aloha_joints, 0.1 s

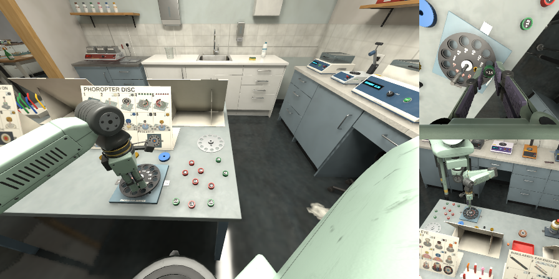R joints -66 103 69 126 67 99 32, 582 0 84, 0 0 -100, -99 10 0, 22. Torso joints 612. Base. Head -34 40. Camera 226 -48 492, 63 -43 -64, -56 -83 0
[-1.149, 1.797, 1.210, 2.199, 1.174, 1.723, 0.554, 0.18, 0.612, 0.000, 0.000, 0.000, -0.600, 0.700]

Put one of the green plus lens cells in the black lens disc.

[-1.148, 1.793, 1.217, 2.202, 1.182, 1.718, 0.552, 0.00, 0.612, 0.000, 0.000, 0.000, -0.600, 0.700]
